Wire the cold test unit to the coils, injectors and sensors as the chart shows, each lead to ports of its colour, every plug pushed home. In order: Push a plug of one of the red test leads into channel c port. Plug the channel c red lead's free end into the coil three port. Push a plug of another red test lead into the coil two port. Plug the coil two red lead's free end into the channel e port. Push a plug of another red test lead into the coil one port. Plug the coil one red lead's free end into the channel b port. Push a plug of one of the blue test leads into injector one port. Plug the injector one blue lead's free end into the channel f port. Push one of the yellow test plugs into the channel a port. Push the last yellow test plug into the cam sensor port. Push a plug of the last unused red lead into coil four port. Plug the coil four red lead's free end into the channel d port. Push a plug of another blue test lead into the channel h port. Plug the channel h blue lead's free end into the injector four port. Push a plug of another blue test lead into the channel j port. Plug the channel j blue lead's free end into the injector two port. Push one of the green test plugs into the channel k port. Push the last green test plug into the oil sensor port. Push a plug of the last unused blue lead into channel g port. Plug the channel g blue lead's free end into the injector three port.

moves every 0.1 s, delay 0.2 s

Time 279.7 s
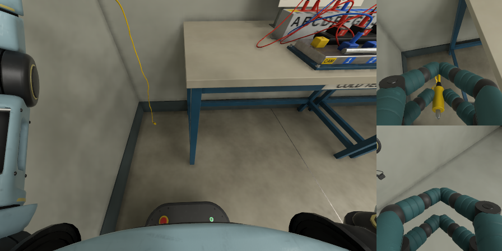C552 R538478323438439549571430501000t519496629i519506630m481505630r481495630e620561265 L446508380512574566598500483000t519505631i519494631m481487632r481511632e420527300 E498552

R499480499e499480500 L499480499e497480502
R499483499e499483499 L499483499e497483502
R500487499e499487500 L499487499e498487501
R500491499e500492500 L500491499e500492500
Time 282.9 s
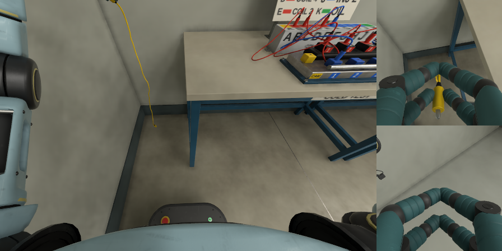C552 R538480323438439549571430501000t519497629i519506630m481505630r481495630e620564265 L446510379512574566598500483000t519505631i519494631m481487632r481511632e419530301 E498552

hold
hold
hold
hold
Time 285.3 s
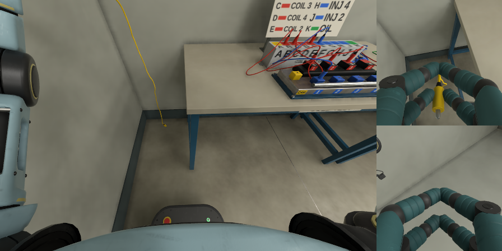C552 R538478323438439549571430501000t519497629i519506630m481505630r481495630e620561265 L446508379512574566598500483000t519505631i519494631m481487632r481511632e420527300 E498552

R499477498e499478501 L499476498e500477501
R499475499e499476501 L499475499e500475500
R499474499e500475501 L499474499e500474500
R499472499e500473501 L500472499e501473500
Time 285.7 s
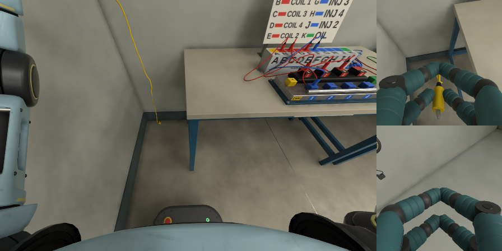C552 R538478323438439549571430501000t519497629i519506630m481505630r481495630e620562265 L446509379512574566598500483000t519505631i519494631m481487632r481511632e420528300 E498552

R499473498e500474500 L500473498e501473500
R500474498e500474500 L500473498e501474500
R500475498e500475500 L499474498e501475500
R500476499e500477500 L499476499e500476501
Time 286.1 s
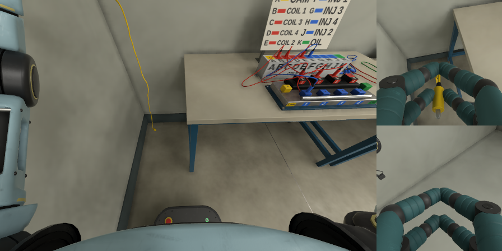C552 R538478323438439549571430501000t519497629i519506630m481505630r481495630e620561265 L446508379512574566598500483000t519505631i519494631m481487632r481511632e420527300 E498552

R499474499e499475501 L499474499e500475500
R499472499e499473501 L499472499e501472500
R499471498e500472501 L499471498e501472500
R499472498e500473501 L499473498e501473500
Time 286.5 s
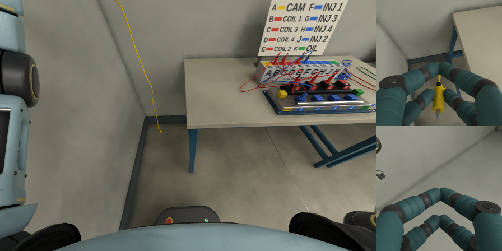C552 R538478323438439549571430501000t519497629i519506630m481505630r481495630e620562265 L446509380512574566598500483000t519505631i519494631m481487632r481511632e420528300 E498552

R499475498e500476500 L499476498e500476500
R500476498e500477501 L499476499e501476500
R500478498e499479500 L499477499e500477501
R500475498e499476501 L500474498e501475501
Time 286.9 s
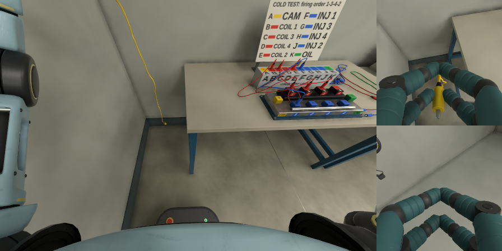C552 R538478323438439549571430501000t519497629i519506630m481505630r481495630e620562265 L446508379512574566598500483000t519505631i519494631m481487632r481511632e420528300 E498552

R499473499e499474501 L500473498e501473500
R499472498e500473501 L499473498e501473500
R499474498e500474501 L499474498e501474500
R499476498e500476500 L499475498e501476500
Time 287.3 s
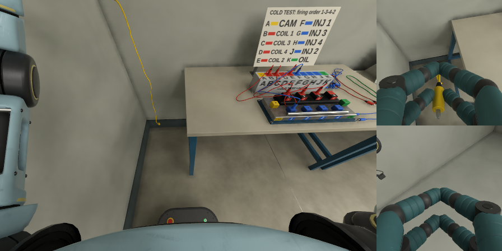C552 R538478323438439549571430501000t519497629i519506630m481505630r481495630e620561265 L446508379512574566598500483000t519505631i519494631m481487632r481511632e420527300 E498552

R499477499e499477501 L499476499e501476500
R499477499e499478501 L499477499e500477501
R500474499e499476501 L499475499e500475501
R500472498e500473501 L499472498e500473500
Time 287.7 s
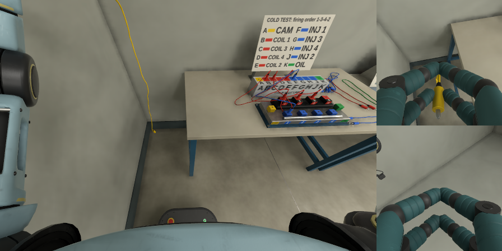C552 R538478323438439549571430501000t519497629i519506630m481505630r481495630e620562265 L446508379512574566598500483000t519505631i519494631m481487632r481511632e420528300 E498552

R499473498e500474500 L499472498e501473500
R499472498e500473501 L500472498e501472500
R499472498e500473501 L500472498e501472500
R500472498e500473501 L500472498e501473500
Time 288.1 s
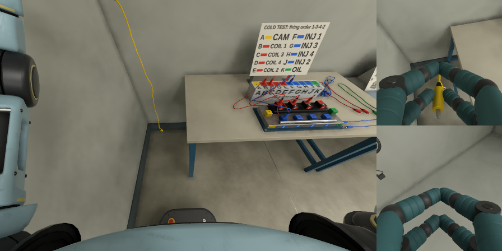C552 R538478323438439549571430501000t519497629i519506630m481505630r481495630e620561265 L446509379512574566598500483000t519505631i519494631m481487632r481511632e420527300 E498552

R499474498e500474501 L499473498e501473500
R499476498e500476501 L499475498e501476501
R499477498e499477501 L499477498e500477501
R499479498e499479500 L499479499e499479501
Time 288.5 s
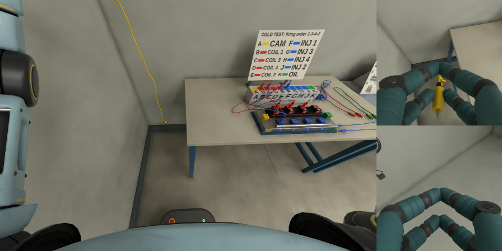C552 R538478323438439549571430501000t519497629i519506630m481505630r481495630e620561265 L446508379512574566598500483000t519505631i519494631m481487632r481511632e420527300 E498552

R500481498e499482500 L499482499e497481501
R500485498e499486500 L499485498e498485501
R500489499 L499489498e500490501
Le501494501
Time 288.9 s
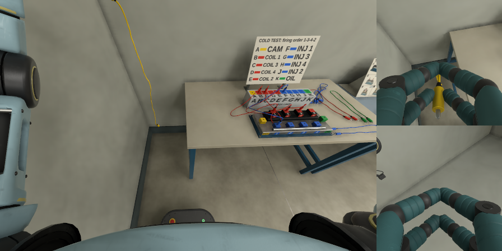C552 R538479323438439549571430501000t519497629i519506630m481505630r481495630e620563264 L446510379511574566598500483000t519505631i519494631m481487632r481511632e419529300 E498552

hold
hold
hold
R499499497
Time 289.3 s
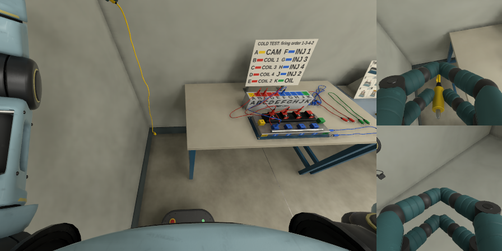C552 R538480323438439549571430501000t519497629i519506630m481505630r481495630e620564264 L446511379512574566598500483000t519505631i519494631m481487632r481511632e419530301 E498552

hold
R499495498e500496501 L499495498e501495500
R499489498e500489501 L499489498e501489500
R499481498e500481501 L499481498e501481500
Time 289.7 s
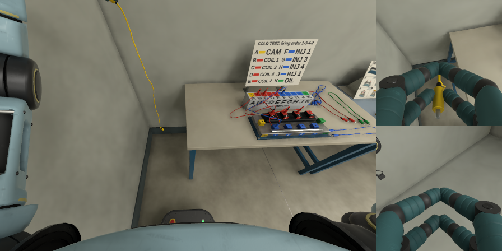C552 R538480323438439549571430501000t519497629i519506630m481505630r481495630e620564264 L446510379512574566598500483000t519505631i519494631m481487632r481511632e419530300 E498552

R499473498e500474501 L499473498e503473500
R499467498e500468502 L499466498e505467499
R500467498e500468502 L500467498e504468499
R500470498e500471501 L500470498e502470500
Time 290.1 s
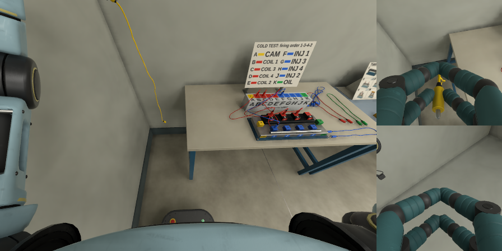C552 R538479323438439549571430501000t519497629i519506630m481505630r481495630e620562265 L446510379512574566598500483000t519505631i519494631m481487632r481511632e420528300 E498552

R499472498e500472501 L499472498e501472500
R499474498e499475501 L499474498e500474500
R499475498e499476501 L498475498e500475500
R499475498e499476501 L499474498e501474500
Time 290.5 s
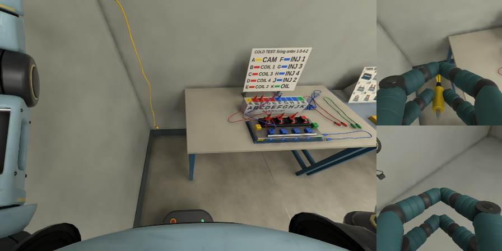C552 R538478323438439549571430501000t519497629i519506630m481505630r481495630e620561265 L446508379512574566598500483000t519505631i519494631m481487632r481511632e420527300 E498552

R499474498e499475501 L499474498e501474500
R499474498e499475501 L499474498e501474501
R499475498e499476500 L499475498e500476501
R499479498e499479499 L499479498e498479502
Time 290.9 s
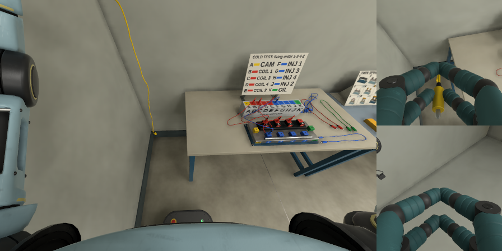C552 R538478323438439549571430501000t519497629i519506630m481505630r481495630e620561265 L446508379512574566598500483000t519505631i519494631m481487632r481511632e420527300 E498552

R499486498e499486499 L499486498e497485501
Re499493500 Le499492501
hold
R500498498
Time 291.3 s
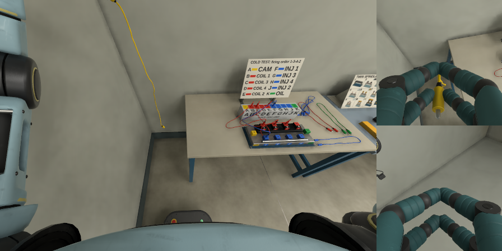C552 R538480323438439549571430501000t519497629i519506630m481505630r481495630e620564264 L446511379511574566598500483000t519505631i519494631m481487632r481511632e419530300 E498552

hold
hold
hold
hold
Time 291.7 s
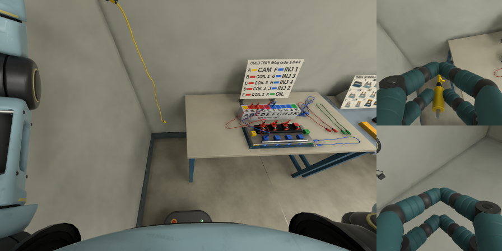C552 R538480323438439549571430501000t519497629i519506630m481505630r481495630e620564264 L446510379512574566598500483000t519505631i519494631m481487632r481511632e419530300 E498552

hold
L499499499
hold
hold
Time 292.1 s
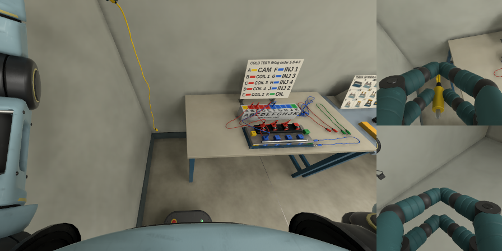C552 R538480323438439549571430501000t519497629i519506630m481505630r481495630e620564264 L446510379512574566598500483000t519505631i519494631m481487632r481511632e419530300 E498552

hold
hold
B500499500
B500494500
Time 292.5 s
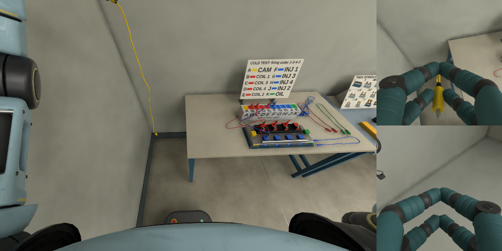C552 R538480323438439549571430501000t519497629i519506630m481505630r481495630e620564264 L446510379512574566598500483000t519505631i519494631m481487632r481511632e419530300 E498552

B500486500
B500478500
L507498498500500501500 B500471500
L508498498 B500464500
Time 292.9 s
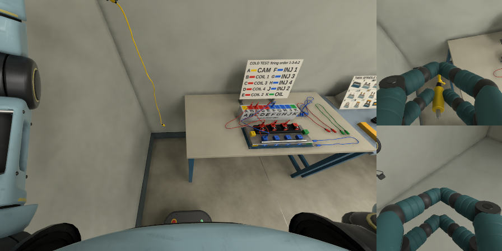C552 R538479323438439549571429501000t519497629i519506630m481505630r481495630e624564264 L446510379512574566598500483000t519505631i519494631m481487632r481511632e423530300 E498552

B500458501
B501453501
B501448500
B500445500
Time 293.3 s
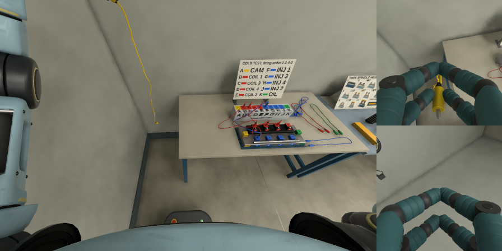C552 R538480323438439549571430501000t519497629i519506630m481505630r481495630e623564264 L446510379511574566598501483000t519505631i519494631m481487632r481511632e422529301 E498552

B500442501
B501440501
B501439500
B500440500
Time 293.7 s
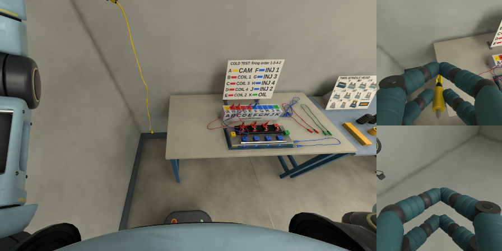C552 R538480323438439549571429501000t519497629i519506630m481505630r481495630e624564264 L446510379511574566598500483000t519505631i519494631m481487632r481511632e423529300 E498552

B500442501
B500444501
B501447500
B501451500
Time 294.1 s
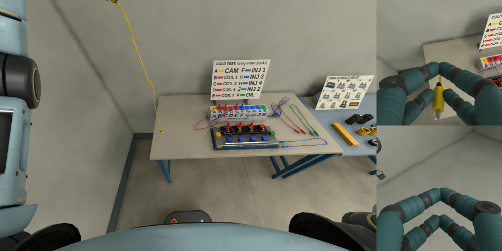C552 R538480323438438549571430501000t519497629i519506630m481505630r481495630e622563264 L446510379511574566598501483000t519505631i519494631m481487632r481511632e421529300 E498552

B500456500
B500462501
B500469501
B500476500
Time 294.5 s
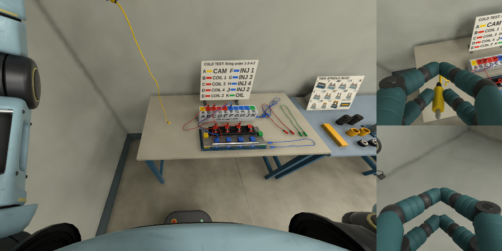C552 R538480323438439549571430501000t519497629i519506630m481505630r481495630e621563264 L445510379511574566598501483000t519505631i519494631m481487632r481511632e420530300 E498552

B500484500
B500492500
hold
hold
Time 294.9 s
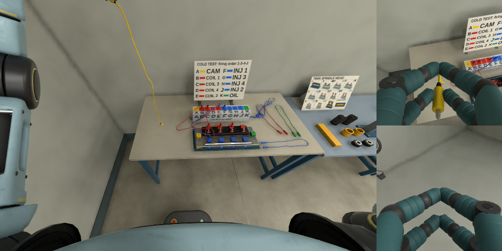C552 R537480323438438549571430501000t519497629i519506630m481505630r481495630e619563265 L445510379511574566598501483000t519505631i519494631m481487632r481511632e418530300 E498552

hold
hold
hold
hold
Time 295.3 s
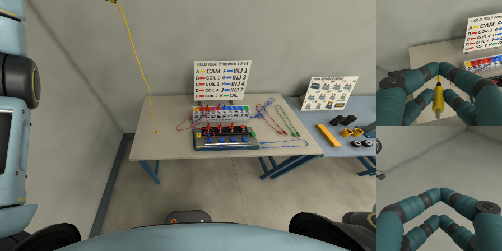C552 R538480323438439549571429501000t519497629i519506630m481505630r481495630e621564264 L446510379511574566598500483000t519505631i519494631m481487632r481511632e420529300 E498552

hold
hold
L497500498
hold
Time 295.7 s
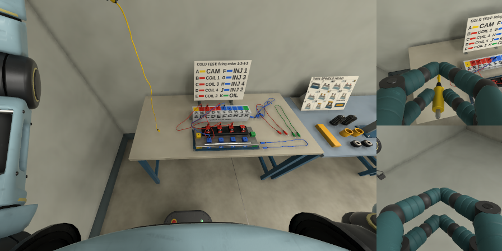C552 R538480323438439549571430501000t519497629i519506630m481505630r481495630e620563264 L446510379511574566598501483000t519505631i519494631m481487632r481511632e419529300 E498552

hold
hold
hold
hold
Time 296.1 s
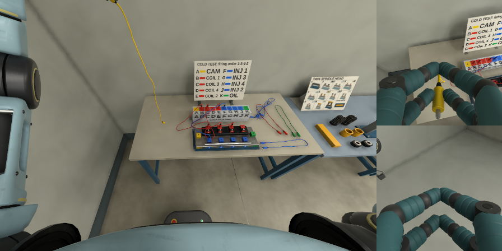C552 R538480323438439549571430501000t519497629i519506630m481505630r481495630e620564264 L446510379511574566598501483000t519505631i519494631m481487632r481511632e419530300 E498552

hold
hold
hold
hold
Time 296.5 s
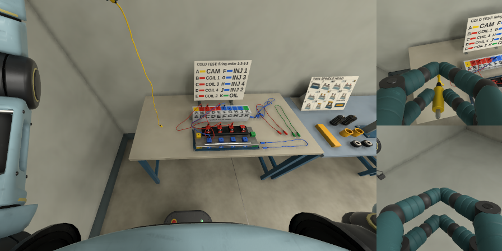C552 R538480323438439549571430501000t519497629i519506630m481505630r481495630e620563264 L446510379511574566598501483000t519505631i519494631m481487632r481511632e419530300 E498552

hold
hold
hold
hold
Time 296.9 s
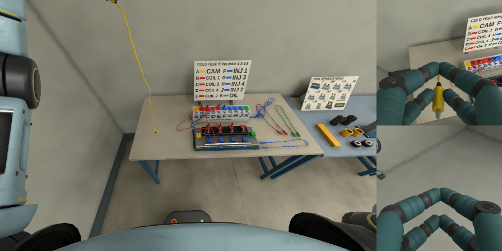C552 R538480323438439549571430501000t519497629i519506630m481505630r481495630e620564264 L446510379511574566598501483000t519505631i519494631m481487632r481511632e419530300 E498552

hold
hold
hold
hold
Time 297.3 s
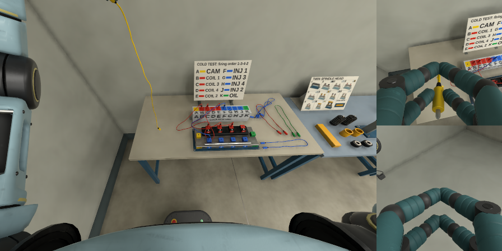C552 R538480323438439549571430501000t519497629i519506630m481505630r481495630e620564264 L446510379511574566598501483000t519505631i519494631m481487632r481511632e419530300 E498552

hold
hold
hold
hold
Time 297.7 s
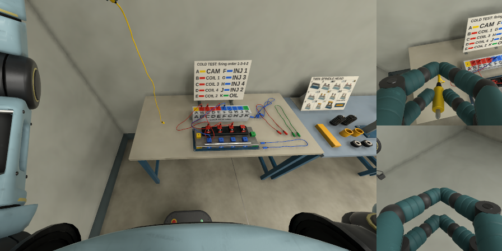C552 R538480323438439549571430501000t519497629i519506630m481505630r481495630e620564264 L446510379511574566598501483000t519505631i519494631m481487632r481511632e419530300 E498552

hold
hold
hold
hold
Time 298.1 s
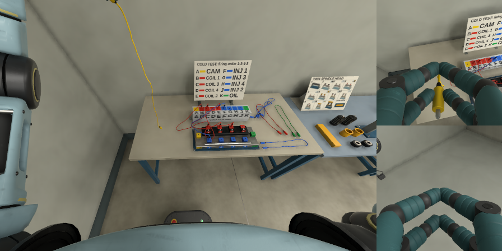C552 R538480323438439549571430501000t519497629i519506630m481505630r481495630e620564264 L446510379511574566598501483000t519505631i519494631m481487632r481511632e419530300 E498552

hold
hold
hold
hold
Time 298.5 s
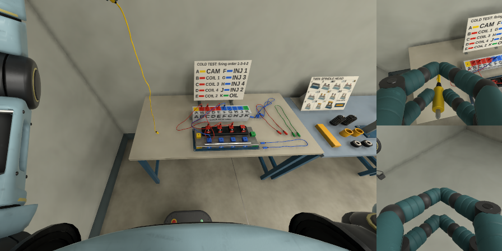C552 R538480323438439549571430501000t519497629i519506630m481505630r481495630e620564264 L446510379511574566598501483000t519505631i519494631m481487632r481511632e419530300 E498552

hold
hold
hold
hold
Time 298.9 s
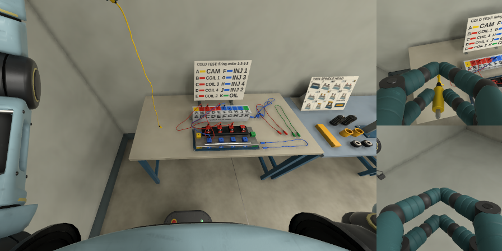C552 R538480323438439549571430501000t519497629i519506630m481505630r481495630e620564264 L446510379511574566598501483000t519505631i519494631m481487632r481511632e419530300 E498552

hold
hold
hold
hold
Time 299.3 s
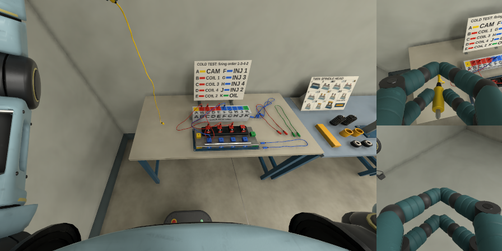C552 R538480323438439549571430501000t519497629i519506630m481505630r481495630e620564264 L446510379511574566598501483000t519505631i519494631m481487632r481511632e419530300 E498552

hold
hold
hold
hold
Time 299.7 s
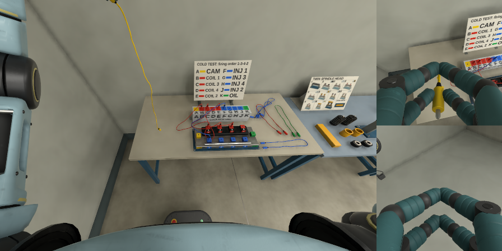C552 R538480323438439549571430501000t519497629i519506630m481505630r481495630e620564264 L446510379511574566598501483000t519505631i519494631m481487632r481511632e419530300 E498552

hold
hold
hold
hold
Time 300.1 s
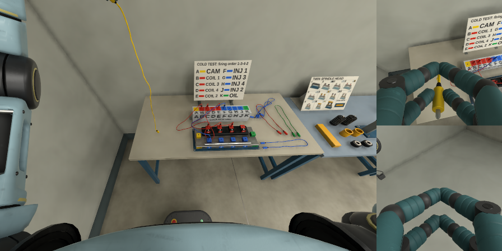C552 R538480323438439549571430501000t519497629i519506630m481505630r481495630e620564264 L446510379511574566598501483000t519505631i519494631m481487632r481511632e419530300 E498552

hold
hold
hold
hold
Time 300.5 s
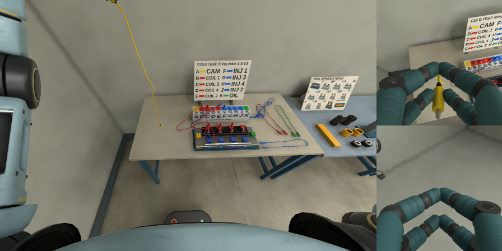C552 R538480323438439549571430501000t519497629i519506630m481505630r481495630e620564264 L446510379511574566598501483000t519505631i519494631m481487632r481511632e419530300 E498552

hold
hold
hold
hold
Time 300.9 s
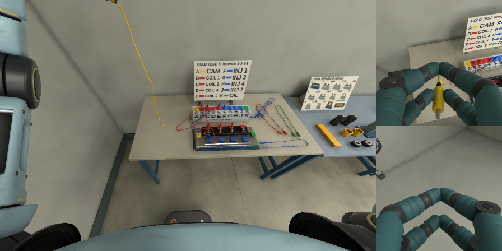C552 R538480323438439549571430501000t519497629i519506630m481505630r481495630e620564264 L446510379511574566598501483000t519505631i519494631m481487632r481511632e419530300 E498552

hold
hold
hold
hold
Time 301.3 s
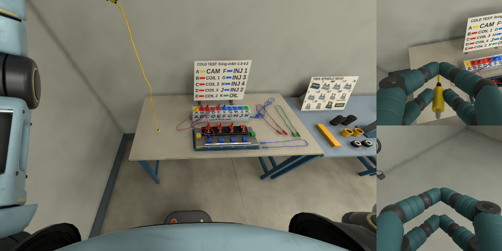C552 R538480323438439549571430501000t519497629i519506630m481505630r481495630e620564264 L446510379511574566598501483000t519505631i519494631m481487632r481511632e419530300 E498552

hold
hold
hold
L499502498
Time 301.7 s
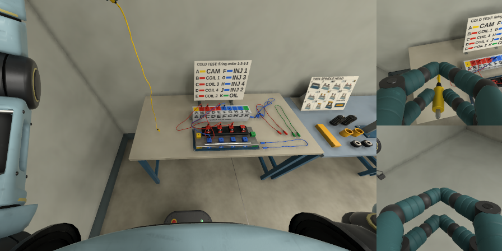C552 R538480323438439549571430501000t519497629i519506630m481505630r481495630e620564264 L446510379511574566598501483000t519505631i519494631m481487632r481511632e419530300 E498552

L499505497500499499500
L499511497
L499515497
L498521499
